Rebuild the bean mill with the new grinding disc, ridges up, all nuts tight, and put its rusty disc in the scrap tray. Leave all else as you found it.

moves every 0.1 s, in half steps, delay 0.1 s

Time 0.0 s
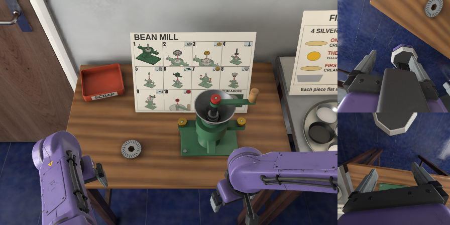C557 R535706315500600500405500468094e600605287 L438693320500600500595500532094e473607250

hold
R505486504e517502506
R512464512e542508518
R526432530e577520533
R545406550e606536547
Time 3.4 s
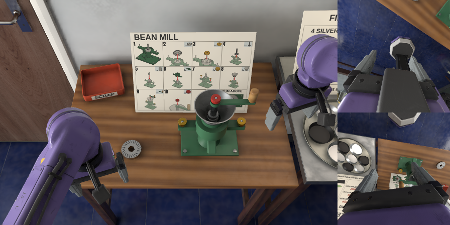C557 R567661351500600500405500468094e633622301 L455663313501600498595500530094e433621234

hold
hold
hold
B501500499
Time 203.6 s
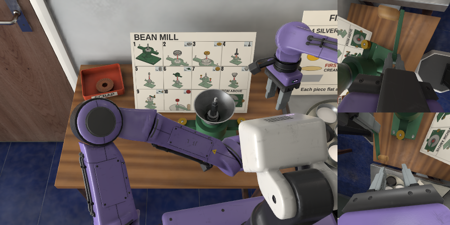C557 R572689381502596472469527591044e624619335 L553712358536578552515550415012e462625330

R489498456444526485500 L548412528541514512500
R488498458444524483500e423490528 L535432524527508508500
R488496462448522482500e410486520 L520460517514504504500
R489496468454518483500e407486514
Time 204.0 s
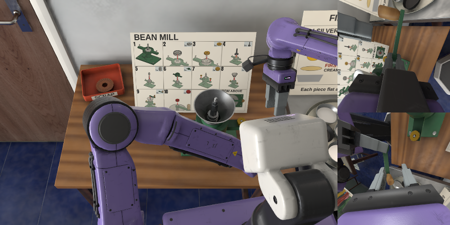C557 R571689374504581442486558580044e611618340 L561698363535567565505568427012e468620326

R491496478470512487500e434492508
R496498487e465498505
Re489500502
hold
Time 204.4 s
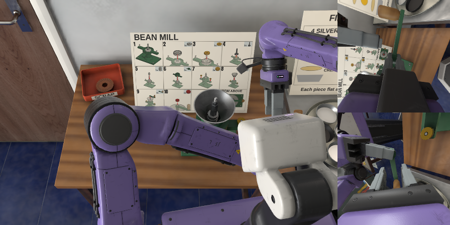C557 R569688370504570429496571570044e603617341 L561696364535567566504569428012e468620326

hold
hold
hold
R502510488e491492493
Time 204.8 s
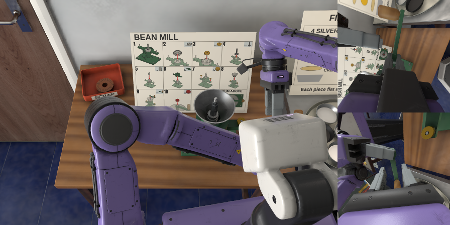C557 R569688370505570429496572570044e603617341 L562696364535567566504569428012e468620326

R506520477498500500500e486488488
R506530464e488486484
R506532462
R505530468
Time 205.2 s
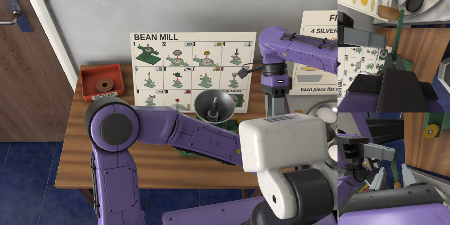C557 R570692366505569428496572569044e601615339 L562696364535567566504569428012e468620326

R504524476 L500498500
R502514486
hold
hold
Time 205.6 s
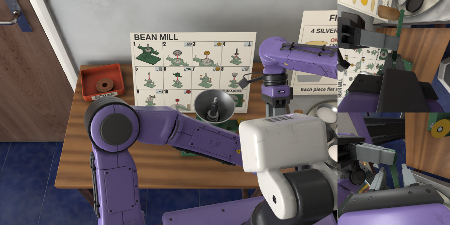C557 R571696362505569428496572569044e602615338 L562696364535567566504569428012e468620326

hold
R500500500500500500460
R500500500500500500460
R500500500500500500471
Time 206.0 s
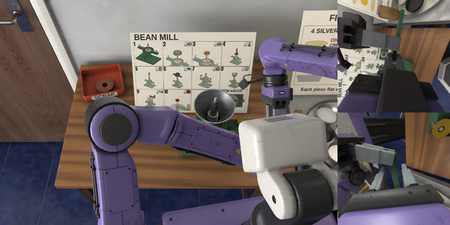C557 R571696362505569428496572569016e602615338 L562696364535567566504569428012e468620326

hold
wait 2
L500500500502500500520
hold
hold
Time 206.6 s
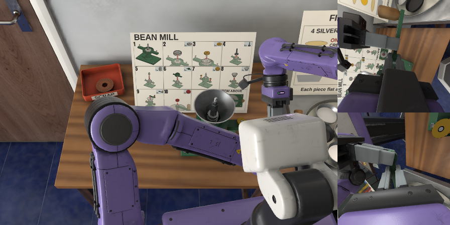C557 R571696362505569428497572569015e602615338 L562696364535566566504570428026e469620326

L500500498
hold
hold
L497494493
L491482482
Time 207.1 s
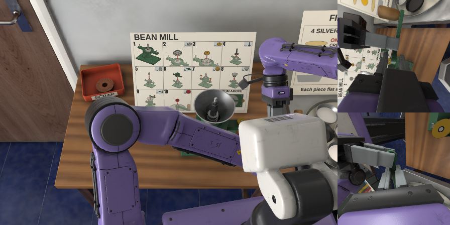C557 R571696362505569428496572569015e602615338 L562696363535566567504570428032e469619326

L478484472492496497500
L463500468479486495500
R491490505506500501500 L436528468459470488512
R475474518518500503500 L406554469440452482500e425518502
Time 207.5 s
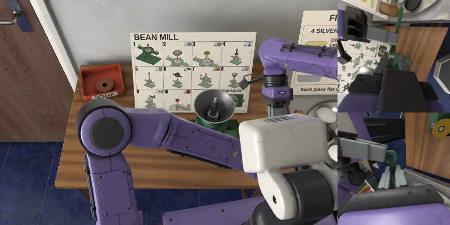C557 R570696362504569428496572569015e602614338 L556696359532571562511562422034e463618323

R453456531533498507500 L377570472430436479500e404530503
R427444537549498510500 L360574478428426479500e395536498
R409436538559498511500 L352574487432418481500e397538488
R402430541565500512500 L351570497438414484500e400538478
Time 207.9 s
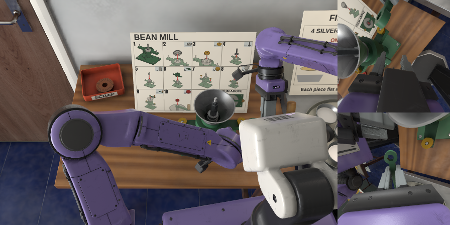C557 R560688368501585447493553585015e600609330 L534707355522589540550525417044e446623323

R402432545565504510500 L351566509445410489500e409538473
R403438551566508504500 L351560521451408492500e420534471
R411456551561514498500 L352556537456404495500e435532474
R426478547554516492500 L356554552460402496500e449526478
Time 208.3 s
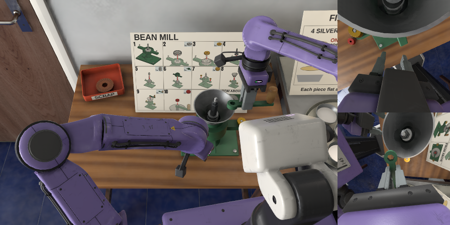C557 R544677376498598482495517598015e593604319 L509718358512597521587499451044e432629318

R448496536539514494500 L366554568466400499500e473524494
L377552584469398503500e494520513
R492504511 L395552599475400506500e519518535
R501502504502502500500 L416552610479406507500e538520555
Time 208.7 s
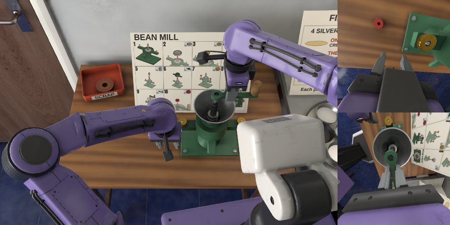C557 R537676380500600500501500600015e586603315 L488727371505600506599494509044e429634319

L439552602485422508500e545522560
L463548579491444507500e542524553
L482536550497468506500
L492522525
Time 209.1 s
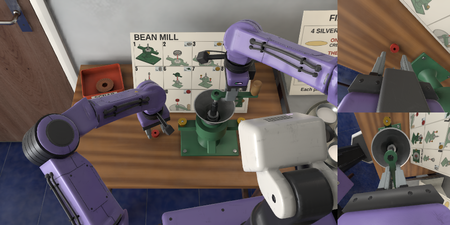C557 R537677381500600500501500600015e586603315 L480735385501600499589500545044e435638328

R500498498
hold
hold
hold
hold
